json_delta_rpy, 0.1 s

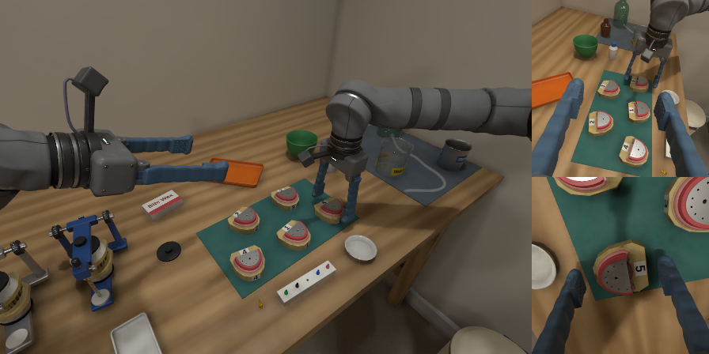R 545 -39 42, 0 0 -100, 98 22 0, 90. L 523 256 258, 35 -85 -39, -93 -38 0, 88. Camera 141 283 508, 74 -27 -62, -34 -94 0

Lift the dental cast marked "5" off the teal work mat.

{"right": {"position": {"x": 0.1, "y": -0.1, "z": -4.2}}}
